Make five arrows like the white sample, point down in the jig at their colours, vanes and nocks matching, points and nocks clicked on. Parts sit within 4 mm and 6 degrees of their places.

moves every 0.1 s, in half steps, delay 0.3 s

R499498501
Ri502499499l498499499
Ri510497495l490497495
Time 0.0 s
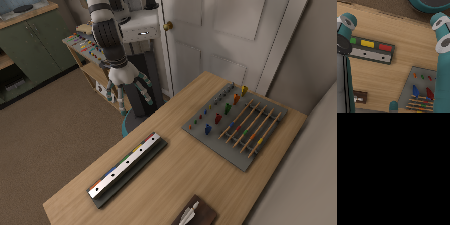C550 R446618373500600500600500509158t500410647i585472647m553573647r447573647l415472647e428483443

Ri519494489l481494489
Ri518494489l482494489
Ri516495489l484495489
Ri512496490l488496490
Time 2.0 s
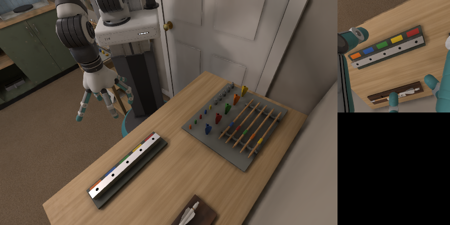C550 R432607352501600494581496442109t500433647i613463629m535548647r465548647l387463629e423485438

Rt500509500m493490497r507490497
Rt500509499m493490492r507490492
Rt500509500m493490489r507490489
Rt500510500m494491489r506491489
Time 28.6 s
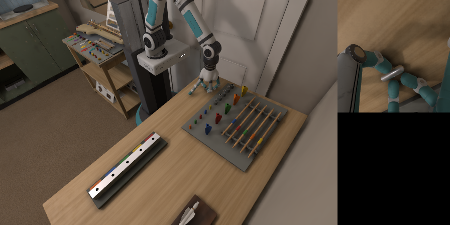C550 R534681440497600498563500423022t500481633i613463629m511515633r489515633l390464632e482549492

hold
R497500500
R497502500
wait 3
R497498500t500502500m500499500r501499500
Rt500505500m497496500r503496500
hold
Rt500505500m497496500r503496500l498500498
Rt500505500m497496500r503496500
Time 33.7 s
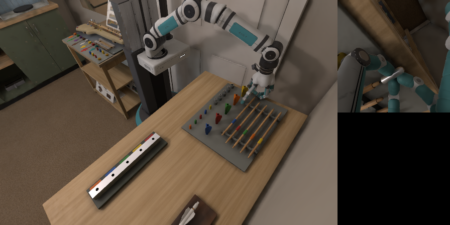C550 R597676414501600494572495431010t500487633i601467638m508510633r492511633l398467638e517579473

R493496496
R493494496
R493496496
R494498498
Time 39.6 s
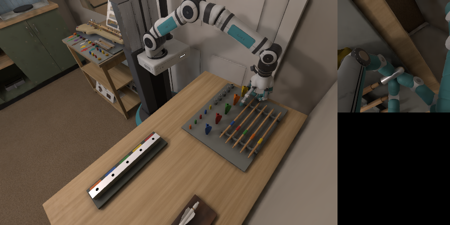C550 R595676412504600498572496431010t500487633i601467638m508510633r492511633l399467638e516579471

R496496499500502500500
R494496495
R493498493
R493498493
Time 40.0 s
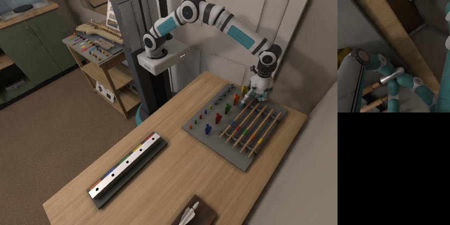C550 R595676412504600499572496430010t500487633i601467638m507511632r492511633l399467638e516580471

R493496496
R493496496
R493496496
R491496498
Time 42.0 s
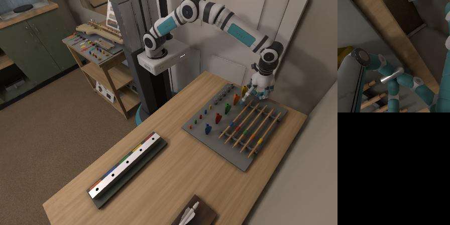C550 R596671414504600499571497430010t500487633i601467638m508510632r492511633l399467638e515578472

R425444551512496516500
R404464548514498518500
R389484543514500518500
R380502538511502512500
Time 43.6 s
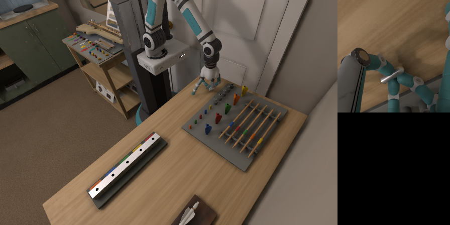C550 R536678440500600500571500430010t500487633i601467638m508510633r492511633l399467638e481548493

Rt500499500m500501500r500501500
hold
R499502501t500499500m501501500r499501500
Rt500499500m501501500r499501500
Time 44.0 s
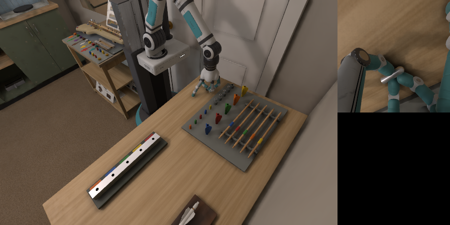C550 R536680440500600500571500430011t500486633i602467637m508511633r492511633l398467638e482549492

Rt500497500m502502500r498502500
Rt500494500i502500499m504505500r496505500l498499499
Rt500495499i506498496l495498496
Ri507498496l494498495
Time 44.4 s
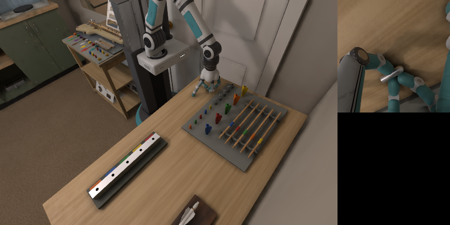C550 R536680440500600500571500430014t500485634i602467637m509512633r491512633l398467637e482549492

Ri510497492m501501500l493498494
R497498500l493498494
Ri503499497r500500499l496499497
R496492499l497499498
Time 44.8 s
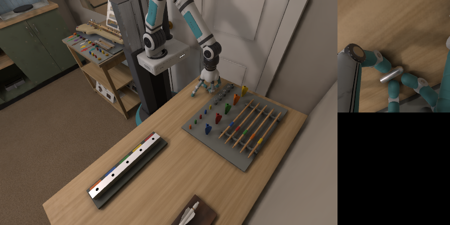C550 R536681440500600500571500430025t500480633i610464632m512516633r488517633l392465633e482549492

R494484498
R491476495i503499497
R491468492
R491470492
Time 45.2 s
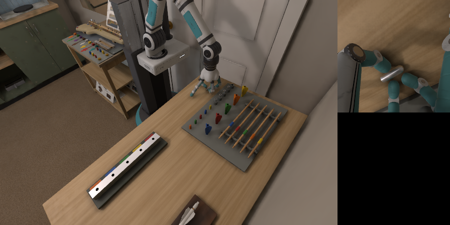C550 R536679439500600500571500430025t500480632i611464631m512516633r488516632l387463629e481549492

R493480496
R496490499
hold
hold
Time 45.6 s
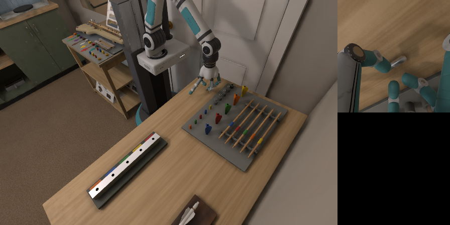C550 R534674438500600500571500430025t500480632i611464631m512516633r488516632l387463629e478547494

R506490487t500501500i501499498m498499499r501499500
R514480472499500499500m499499499r500499500
R525466450497500497500t500502499i499500500m498498499r501498499l502501502
R538454430496500496500t500502500i503499497m499499500r501498500l501500500
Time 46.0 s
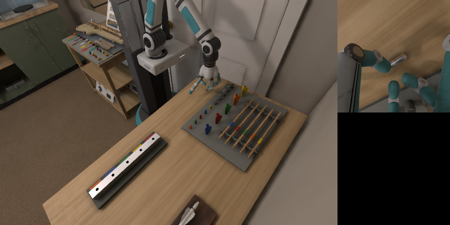C550 R535673437500600500571500430024t500480633i611464631m512516633r488516632l387463629e478547494

R547450414497502495500t500502499i503499497m499499499r501499499l501500501
R552448405495502493500t500500501i505499495m500500501r500500501l499499499
R555452399493500493500t500501500i504499496m499499500r501500500l499500499
R556458398491500492500t500501499i502500498m499499499r501499499l503501502
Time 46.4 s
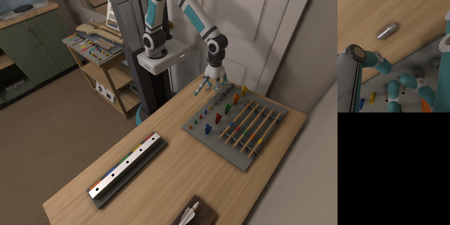C550 R543664423502600498571497430020t500482632i608464633m510515632r489515632l389464630e482550489

R559468397491500492500t500501500m500499500r501499500l500500499
R561480399491500492500
R554504412491498492500i503499498m501500501r500500501
R544524429493498493500l499500500
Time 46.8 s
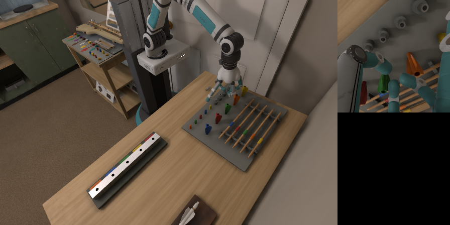C550 R556655401507599493570490430018t500483632i607465634m510514632r490514632l390464631e490557478

R528538453494500495500i504499497l500500501
R515544474i504498496l500500501
R505538488
R500524497499498499500i503499497
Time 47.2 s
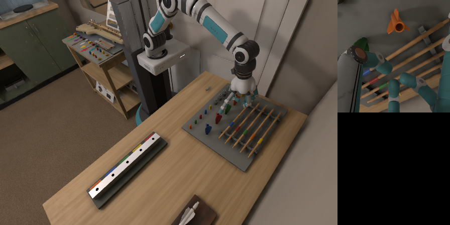C550 R566660385511599489570484431019t500483632i609465632m511514633r490514633l387463629e497567467

R499510501
hold
hold
hold
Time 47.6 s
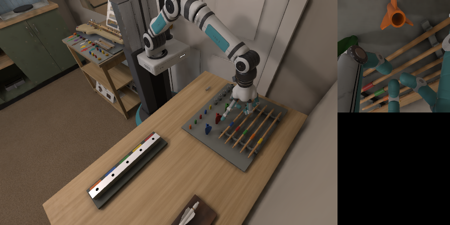C550 R567666383512599488571483431019t500483632i611464631m511514633r490514633l388463630e499570465

R494504500
R493512499
R493522496
R491530495501502499500
R493534496
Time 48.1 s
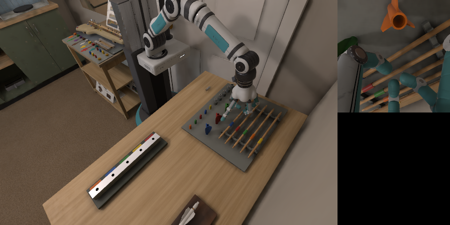C550 R567667383512599488571483431019t500483632i611464631m511514633r490514633l388463630e499570465

R494530498
R496518499
R496508499t500501500i501499498m498499500r501498500
R497504500t500505500m497496500r503496500
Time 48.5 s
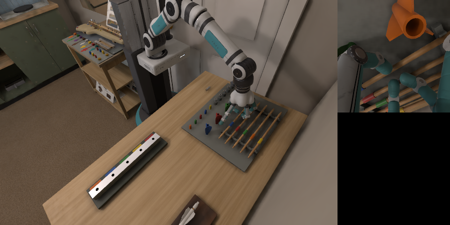C550 R566674382512599488570483431019t500483632i611464631m511514633r490514633l388463630e499572463

Rm497496500r503496500
R499500501t500505500m497496500r503496500
Rt500505500m497496500r503496500
Rt500499500i504499496m499500500r502498500
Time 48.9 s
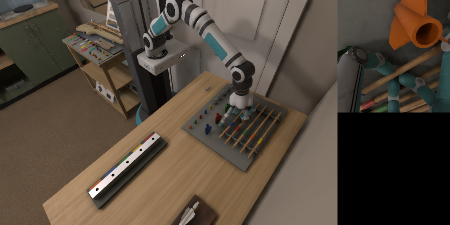C550 R566676382512599488570483431012t500487632i609464633m508511633r492511633l388463630e500573462

Rt500501499i503499497m499498498r501498498l501500500
Rt500501498i501500499l503501502
R502500504t500504498i500501500m498497498r501498498l504501503
R505498510i499501501m498498499l502501502
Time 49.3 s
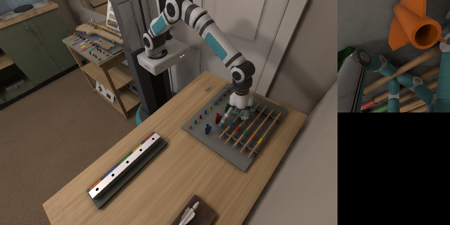C550 R566676382513599488570483431009t500487633i609464633m507510633r493510634l388464630e500573462

R512498516t500503499
R517498520l498500499
R517498517
R511498512
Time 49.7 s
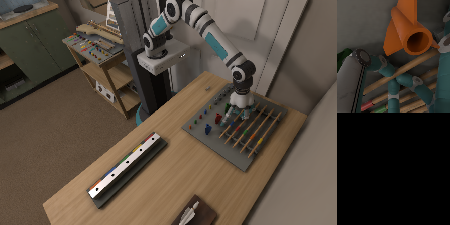C550 R567676384513599488570483431008t500489633i605466636m507510633r493510633l394466636e500572463

hold
Rr502498498l501500500
hold
Ri501499499l502500501
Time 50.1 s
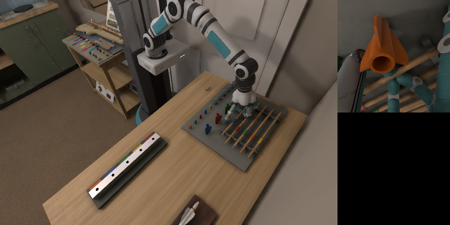C550 R570676386512599488570483431008t500489633i605466636m507510633r493510633l393466635e501572464

Rm499498499r501498499l502500502
Rt500501500i501500500m500499500r500499500l500500501
R497496500t500499500m500501500r500501500l499500500
R496490499
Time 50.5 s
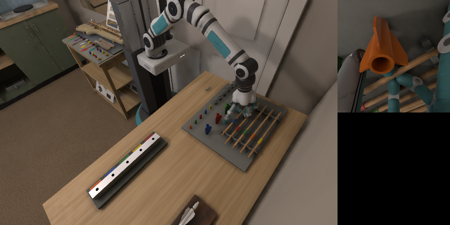C550 R570676386513599488570483431008t500489633i605466637m507510633r493510633l395466636e501572464

R493484496t500499500i500500501m501501500r499501500
R491466495t500499500i501500500l499500499
R490450494t500497500m502503500r498503500
R487434502t500495499i503499498m503504499r497504499l497499497
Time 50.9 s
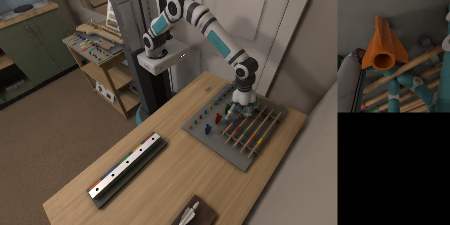C550 R570674386512599488570483431010t500487633i605466636m508511634r493511633l394466636e501572464

R484426515t500499499i505498495m500500499r500500499l495498496
R471432541504502501500t500498499i506498495m501502499r499502499l495498495
R457448566507502504500t500496500i504498497m502503500r498503500l496498496
R444474587507502507500t500496500
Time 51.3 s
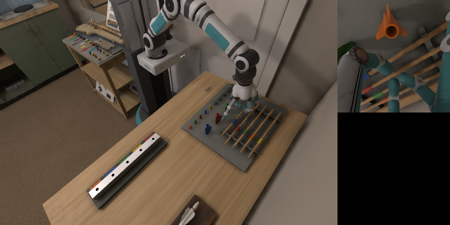C550 R567661387513598488570483431017t500484633i607466634m510513633r490514633l392465634e497566468

R432496600510500509500i504499496l498499498
R426512608510500509500i503499497m501501500r499501500
R426520608508498509500
R427524606508498509500
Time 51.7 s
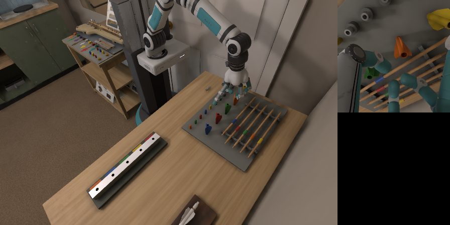C550 R556655404509599493570489429023t500480632i610464631m511516633r489516633l388463630e488555480

R428528602506498508500
R437534586506498505500
R450542568504496504500
R468548542504498504500
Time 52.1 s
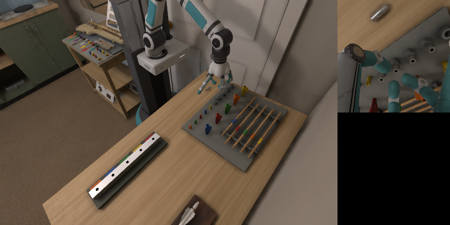C550 R540660427503600498571496430024t500480632i612464629m512516633r488516633l388463629e478548493

R484548521
R493540507
R496526502
R497510500
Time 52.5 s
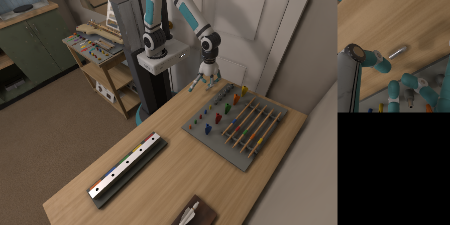C550 R533670437500600500572500431024t500480632i612464629m512516633r488516633l388463629e476547496

R497502500
hold
hold
R502502504497500500500t500501500m499499500r500499500
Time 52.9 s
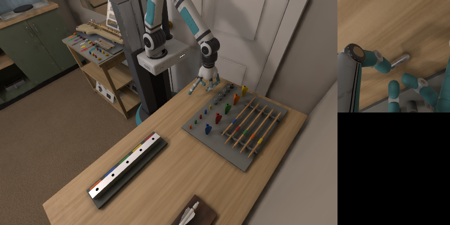C550 R533674437500600500572500431024t500480632i612464629m512516633r488516633l388463629e478547494

R506508508496500502500t500503499i496501503m498498499r501498499l503501503
R511516512497500503500t500501500i501500500m499499500r500499500l499500500
R512520511497500503500
R507522507
R502520504499500501500
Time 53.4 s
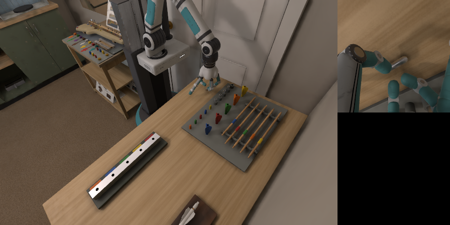C550 R535676439499600499572500430021t500482632i610464631m511515632r489515632l389464630e479548494

R497512500
R497504500t500501500m499498500r501499500
R497502500t500504500m497496500r503496500
Rm497496500
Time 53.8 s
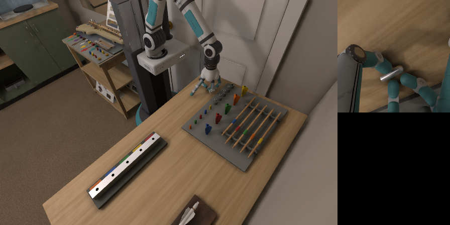C550 R536680440497600497572500430021t500482632i613464629m511515633r489515632l387463629e482549492

R497500500t500504500m497496500r503496500
Rt500504500m497496500r503496500
Rt500502500m497496500r503496500
Rt500499500m501500500r502498500
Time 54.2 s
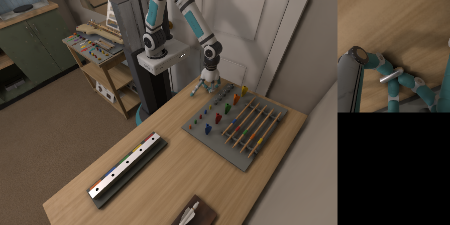C550 R536681440497600497572500430013t500485632i613463629m508511633r491512633l387463629e482549492

Rt500502498i498500502m499498498r501499498l502501501
R497494500i494502505l505502504
R500484500t500504498l506502505
R511468497499498499500i494502505
